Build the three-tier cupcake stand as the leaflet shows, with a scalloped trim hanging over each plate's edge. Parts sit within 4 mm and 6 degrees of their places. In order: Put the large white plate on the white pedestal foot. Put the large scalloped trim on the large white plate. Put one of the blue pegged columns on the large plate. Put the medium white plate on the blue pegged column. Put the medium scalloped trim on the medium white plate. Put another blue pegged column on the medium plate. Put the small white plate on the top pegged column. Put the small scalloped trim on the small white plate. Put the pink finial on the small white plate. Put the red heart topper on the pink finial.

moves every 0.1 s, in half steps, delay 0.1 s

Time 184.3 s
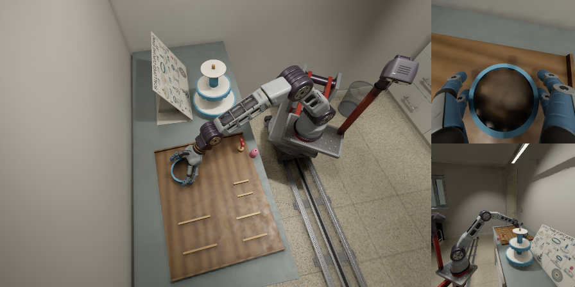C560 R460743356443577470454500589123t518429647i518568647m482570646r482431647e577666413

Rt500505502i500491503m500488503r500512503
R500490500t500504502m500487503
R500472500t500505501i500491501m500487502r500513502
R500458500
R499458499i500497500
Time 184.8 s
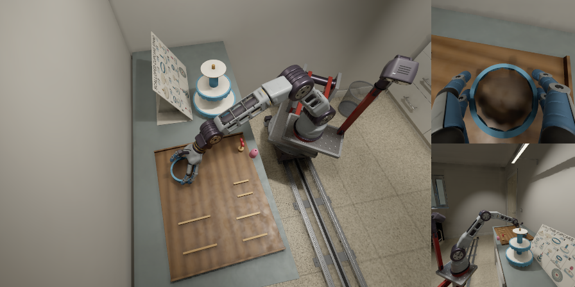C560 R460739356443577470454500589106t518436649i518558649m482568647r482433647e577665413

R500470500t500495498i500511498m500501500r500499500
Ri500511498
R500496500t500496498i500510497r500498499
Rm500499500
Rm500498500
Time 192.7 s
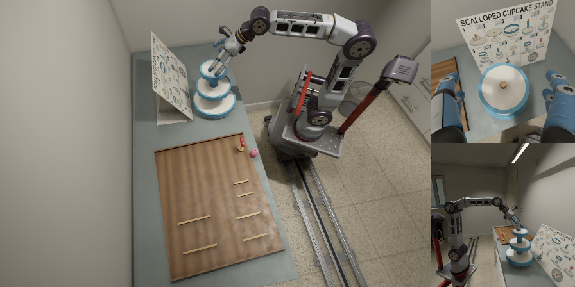C560 R501676462434575507513502599126t518419643i518581643m482581643r482419643e634641443

hold
R500500500
hold
R502500496t500504502i500499501m500498501r500502501
R513500479t500507504i500496503m500495503r500506503
R527500458500496500500t500510504i500492504m500491504r500509504
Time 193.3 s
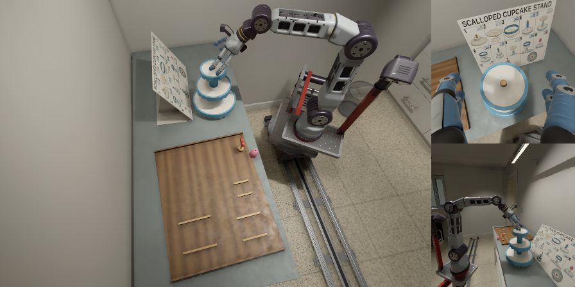C560 R502674461434575507513502599126t518421644i518580643m482580643r482420643e635641443

R544500433499494499500t500511502i500489503m500489503r500511503
R556504417500492497500i500488502m500489502r500510502
R562510408500492497500i500490500m500490500r500510500
R560522410500492497500i500490500m500490500r500510500
R559536411499492499500t500502500i500490500m500490500r500510500
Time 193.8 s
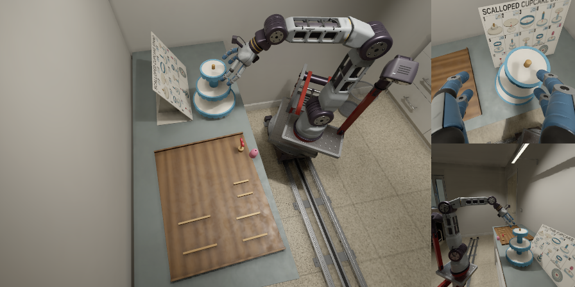C560 R515676442435575504507501600116t518433647i518565647m482564647r482435647e647641442

R557548415499492499500t500505500i500489500m500490500r500511500
R554560421500494497500t500508500i500489500m500489500r500511500
R551566423500494497500t500510500i500489500m500489500r500511500
R551570423500494497500t500510500i500488500m500488500r500511500
R551570423497492497500t500509500i500488500m500488500r500512500
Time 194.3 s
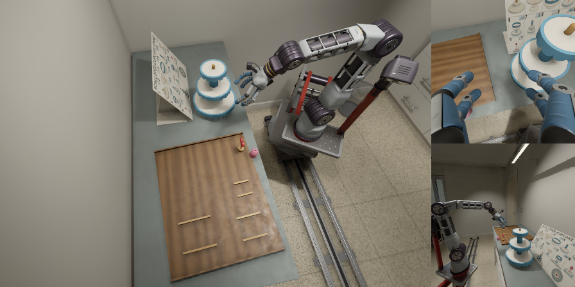C560 R529690421435576501502501600090t518443647i518549647m482549647r482451647e658643448

R550570425497492497500t500509500i500488500m500488500r500512500
R550568425500492497500t500509500i500495500m500495500r500505500
R550570425500492497500t500509500i500495500m500495500r500505500
R550570425500492497500t500509500i500497500
R550570425499492496500t500509500
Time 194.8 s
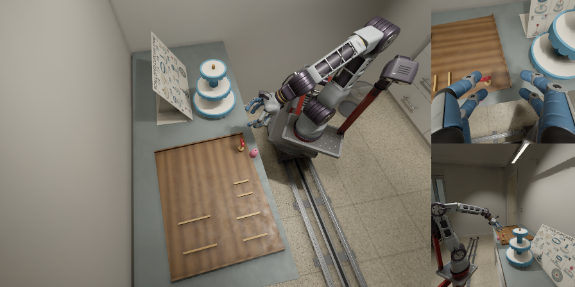C560 R542708402437577496496501600065t518457647i518537647m482537647r482463647e659643455

R550568425499490496500t500502499i500495499m500495499r500505499
R549566426499490499500t500505499i500489498m500489498r500511498
R544560433499492499500t500502500i500500501m500499500r500501500
R524556450t500504500i500498500m500498500r500502500
R499552470t500501500i500506501m500506501r500494501
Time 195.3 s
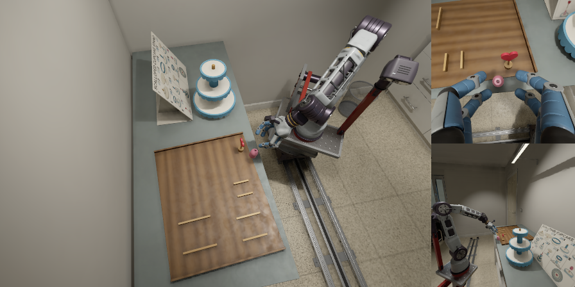C560 R553723385438578492489501599049t518464646i518529646m482529646r482471646e651642455

R485548487
R482538495
R487522498
hold
hold
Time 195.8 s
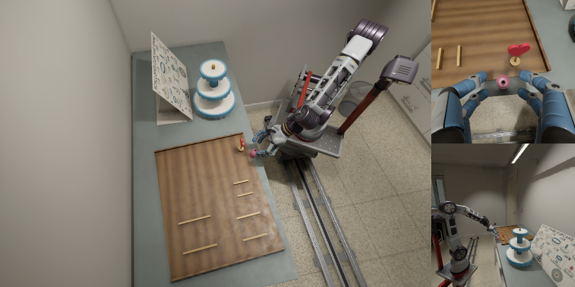C560 R550734381439578492489502599054t518465646i518535647m482535647r482465647e644641448

hold
R492512500501500499500
R480526499504500499500
R472536499
R472534499
R476530498
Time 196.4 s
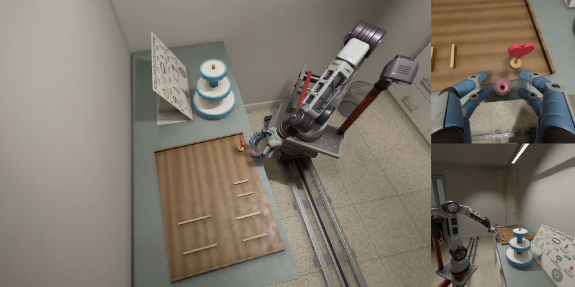C560 R546739380439579493489500599054t518465646i518535647m482535647r482465647e641641444

R482526498
R490516498
hold
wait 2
Rt500501500i500498500m500498500r500502500
Rt500505500i500495500m500495500r500505500
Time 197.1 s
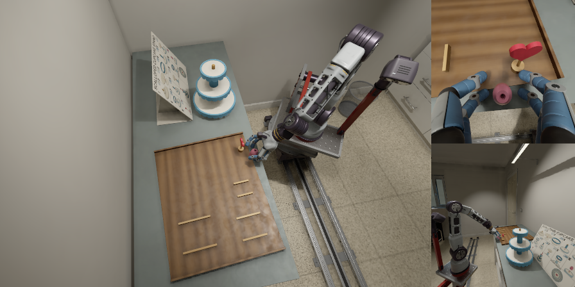C560 R543743380439579493489500599054t518465646i518535647m482535647r482465647e636641440

Rt500508500i500491500m500491500r500509500
Rt500510500i500489500m500489500r500511500
Rt500502500i500496499m500496499r500504499
Rt500506499i500491498m500491498r500509498
Rt500501500i500499500m500498500r500502500
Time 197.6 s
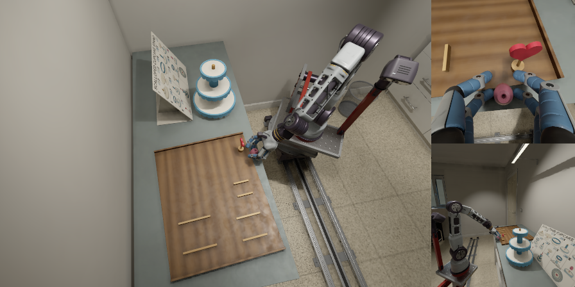C560 R543743380439579493489500599036t518474646i518525646m482525646r482474646e636641440

Rt500499500i500500501m500500501r500500501
Rt500502500i500496500m500494499r500506499
Rt500507498i500489497m500487496r500513496
Rt500511497i500485495m500484495r500517495
Rm500485495r500515495
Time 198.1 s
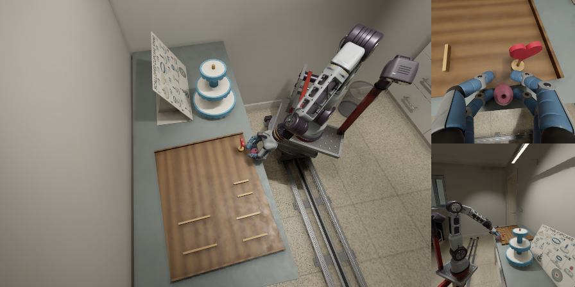C560 R543743380439579493489500599022t518479645i518517645m482524646r482476646e636641440

R499496501t500503499i500495498m500486495
R499482501t500493503i500512504m500499501r500501501
R500464500i500513505
R501458499t500494503
R500462500m500497500
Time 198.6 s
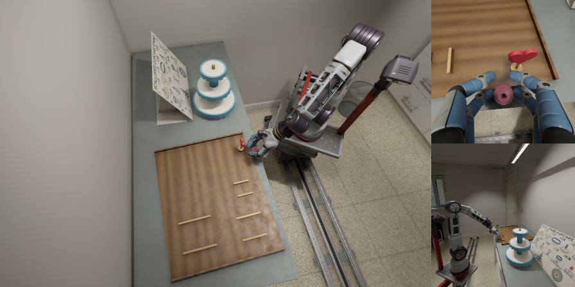C560 R543738380439579493489500599026t518478646i518520646m482525647r482475647e638641441

R500478500r500503499
Rm500496499
R499500499m500496499r500504499
Rm500495499
Rr500504499
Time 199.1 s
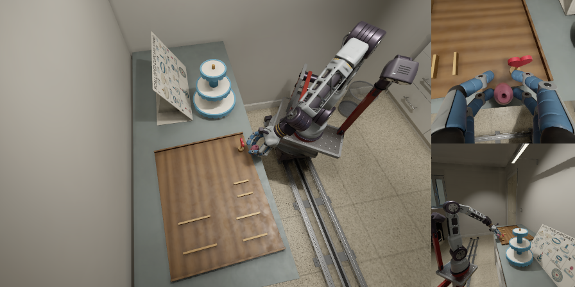C560 R543735380439579493489500599029t518477647i518522647m482524647r482476647e640641443

Rr500505499
R500488500m500495499
R500466503m500494498
R497436506500500497500r500506498
R496410507
R494394508m500494498
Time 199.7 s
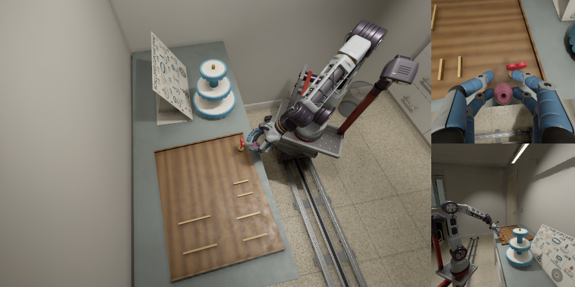C560 R543726381440580493489500599029t518477647i518522647m482524647r482476647e642641445

R494390508
R494390508501502499500r500507498
R493388510m500493498
R488392517501502499500
R481396529500502497500
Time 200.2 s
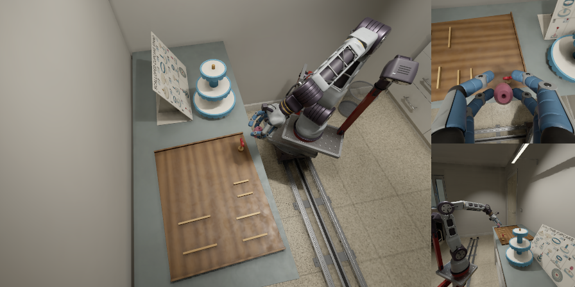C560 R541697383441580494489500599029t518477647i518522647m482524647r482476647e648641450

R469408546502502496500r500508498
R459424564503504494500m500492498
R451446579502504493500
R447464589502504493500
R442478593502504493500r500509498
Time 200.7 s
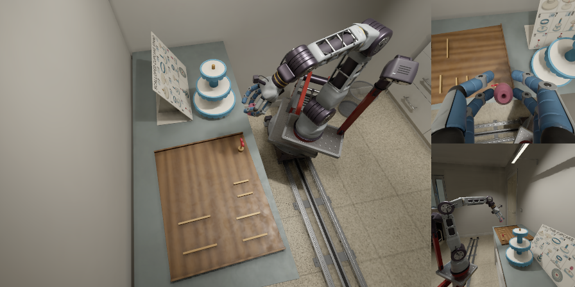C560 R534679396444583496491499600029t518477647i518522647m482524647r482476647e648641448

R441486595503506494500
R442488596503506494500m500491498
R442488596502506493500r500509498
R441490595503504492500
R442490596504504493500r500510498
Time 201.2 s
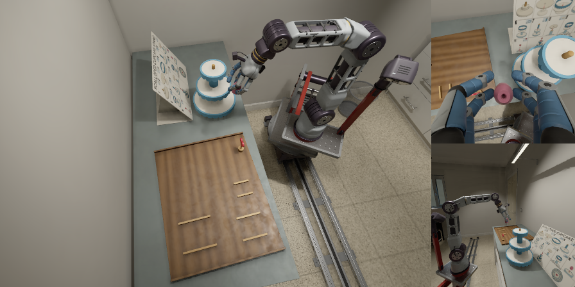C560 R518674423450587499495499600029t518477647i518522647m482524647r482476647e640641442

R442490596503504494500m500490497
R442488596502504493500
R442490596502504493500r500510497
R441490595503506494500
R445488588503506494500
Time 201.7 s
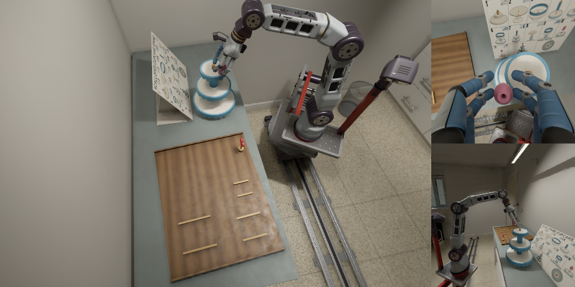C560 R503671447456590501498498600029t518477647i518522647m482524647r482476647e623642443

R453486578503504494500m500489497r500511497
R467496556502502496500
R482518528
R496526507r500511496
hold
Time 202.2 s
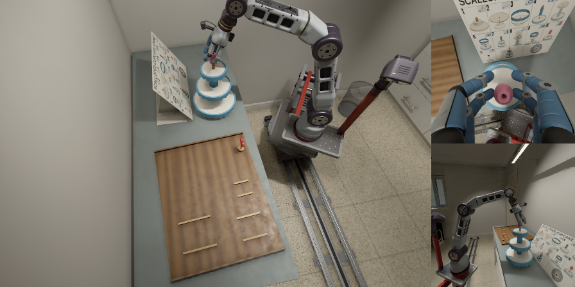C560 R494672462459591503500497600029t518477647i518522647m482524647r482477647e607646447

R501504499
Rm500488497
hold
hold
R500510500r500512497
R500518503m500488496
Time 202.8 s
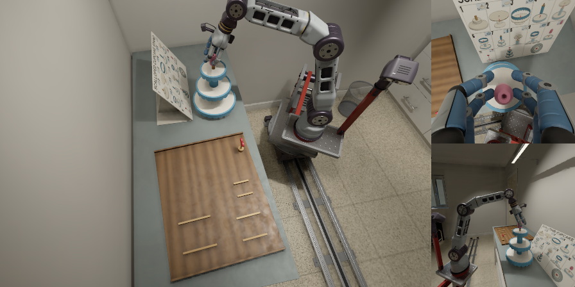C560 R494673461459591504501496600029t518477647i518522647m482524647r482477646e608645447

R500524503m500487496
R501524501
R501526499
R501522499
R500514500r500513496
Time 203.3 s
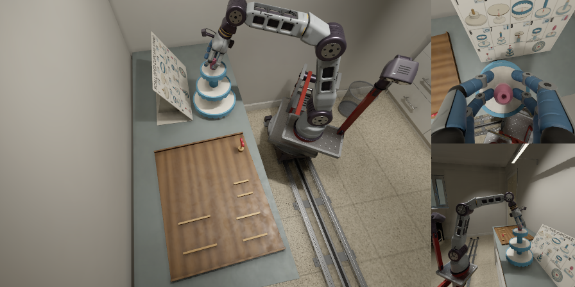C560 R494679462459591504501496600029t518477647i518522647m482523647r482477647e610645446

Rm500487496
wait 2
Rt500497500i500504500m500490497r500510497
Rt500493500i500507500m500494497r500505497
Rt500490500i500510500m500499498r500500498
Rt500489500i500511500m500505498r500495498
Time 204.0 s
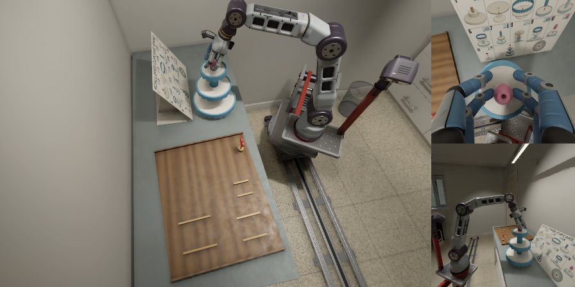C560 R494680462459591504501496600037t518473647i518527647m482523646r482476646e611645446

Rm500507499r500494499
Rm500508500r500493500
Rm500508501r500492501
Rm500507502r500494502
hold
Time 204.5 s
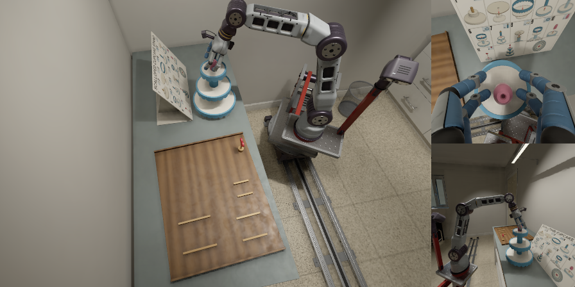C560 R494680462459591504501496600056t518464647i518536647m482532645r482467645e611645446

Rr500498501
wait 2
R510478499t500498500i500502500m500502500r500497500
R520452495
R536430485501498501500r500498500
R545430469500496503500
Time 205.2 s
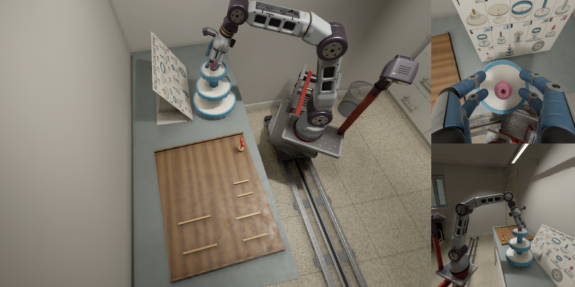C560 R496676461459591504501496600058t518463647i518537647m482537647r482463647e612644446

R554464446498492507500
R554512426497490508500
R554548418497488511500
R553562419497488511500
R553568422497488511500
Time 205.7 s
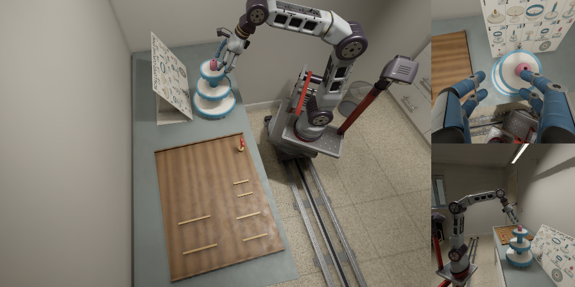C560 R509672447453588500494497600059t518462647i518537647m482537647r482462647e629641443

R553568422497488508500
R553568422497490506500
R551568423497490506500
R550568422497492503500
R552566421497492503500
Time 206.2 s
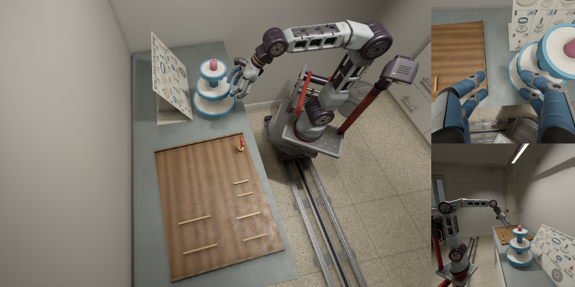C560 R522689427447584494485498599059t518462647i518537647m482537647r482462647e648641443

R552566421497492503500
R554562421497492503500
R553562419497492503500
R553560419497494503500
R552558421497494503500
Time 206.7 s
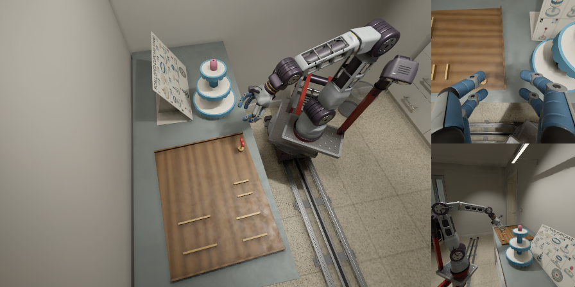C560 R535706406445583489478499598059t518462647i518537647m482537647r482462647e656642449

R546556426497494503500
R525554445497494503500
R504554466
R488548484
R483540491
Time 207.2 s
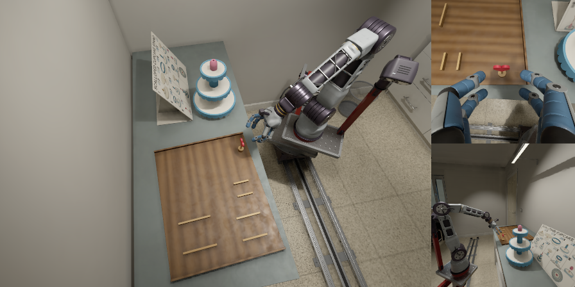C560 R544720391443581485475500597059t518462647i518537647m482537647r482462647e653642452

R489524497
hold
hold
hold
R490510498500502500500
R480522497500504500500
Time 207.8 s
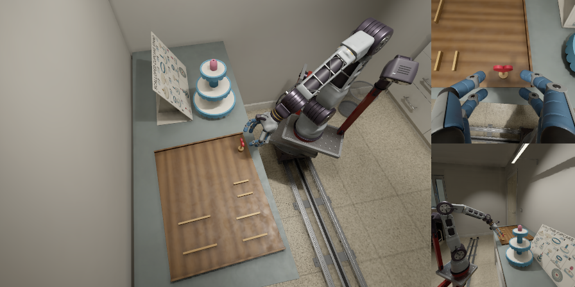C560 R541726389443581485474500597059t518462647i518537647m482537647r482462647e649641449

R476532495
R476532495500502500500
R479530495
R485522495
R493512498
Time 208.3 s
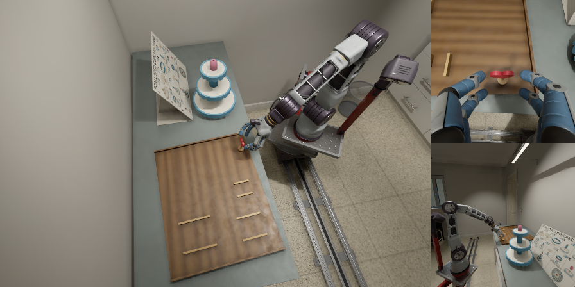C560 R536732388443581486476500597059t518462647i518537647m482537647r482462647e642641444

hold
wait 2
Rt500504500i500496500m500496500r500504500
Rt500507500i500493500m500493500r500507500
Rt500510500i500490500m500490500r500510500
Rt500504499i500495499m500495499r500505499
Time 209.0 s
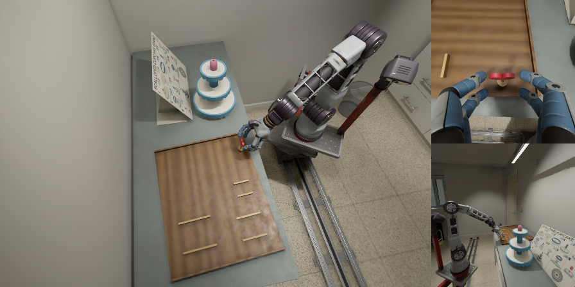C560 R535734388443581486476500597054t518465647i518535647m482535647r482465647e641641443

Rt500501500i500499500m500499500r500501500
Rt500502500i500498500m500498500r500502500
Rt500503500i500496500m500496500r500504500
Rt500508498i500489498m500489498r500511498
Rt500511497i500483496m500484496r500516496
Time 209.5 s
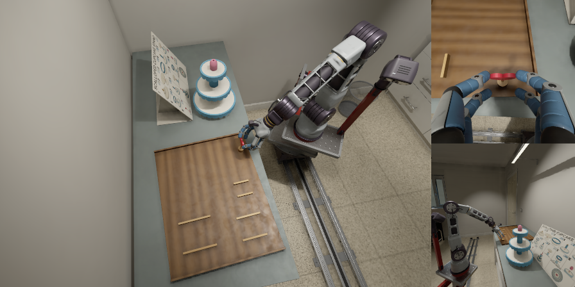C560 R535734388443581486476500597042t518471647i518529647m482529647r482471647e641641443

Rt500511497i500484495m500486496
R500490500i500485496m500492498r500508498
R499472499t500508499i500489498m500501501r500499501
R499460499t500506499i500492499m500506502r500494502
R500460500t500505499i500494499m500507502r500493502
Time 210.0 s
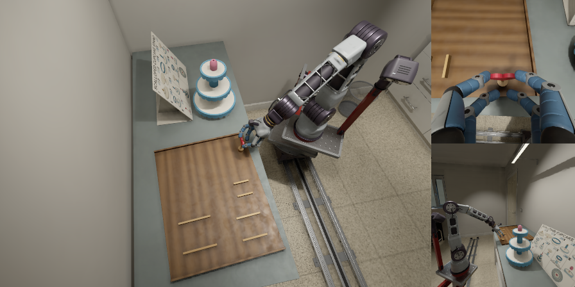C560 R535732388443581486477500597039t518472646i518527646m482514643r482486643e642641444

R500470500t500504499i500494499m500507502r500493502
Rt500503499i500495499m500505501r500495501
Ri500496499m500504501r500496501
R500500500
Rt500503500m500503501r500498501
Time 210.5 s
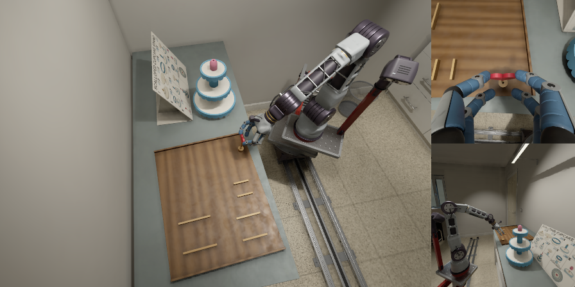C560 R535726388443581486476500597041t518472647i518529647m482523646r482477646e644641445

R497488508t500502500i500497499r500498500
R491470522
R482448539
R476430553
R472416563501500501500
R470412567t500503499i500496499m500499499
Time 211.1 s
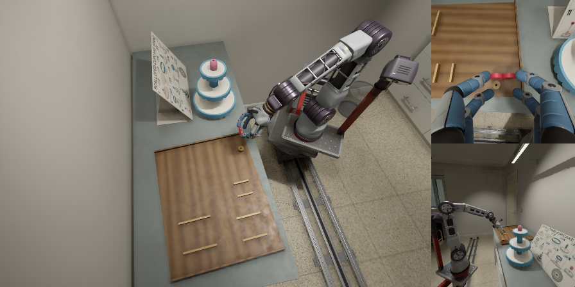C560 R532716395443581486476500597041t518471647i518529647m482525647r482475646e648641447

R467414570i500495499r500501500
R467416573
R467420576t500504499i500494499m500498500r500502500
R464422578t500505499i500492499m500497500r500504500
R464428581503502500500t500506499r500503499
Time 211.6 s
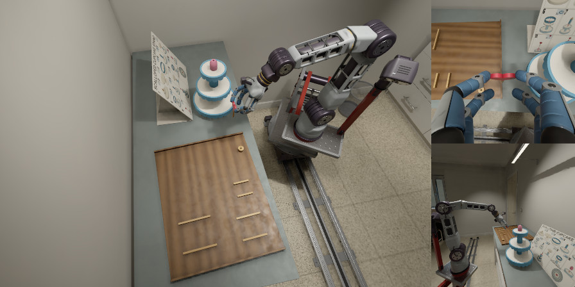C560 R524694413443581486476500597041t518472647i518529647m482524646r482476646e651641445

R464428584t500505499i500493499
R464430584t500504499i500494499m500501500r500499500
R461430584501500499500i500495499r500498501
R461432584t500503500i500496499m500503501r500497501
R461432584
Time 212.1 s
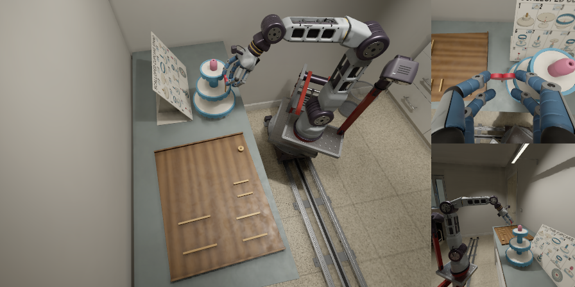C560 R515676434443581487476499597041t518472647i518528647m482522646r482478646e643641442

R462430585t500502499m500502500r500498500
R462430585503500500500t500502499i500496499m500502500r500498500
R465436580i500497499
R468446571t500503500i500496499
R476472553501502501500t500506499i500493498m500496499r500504499
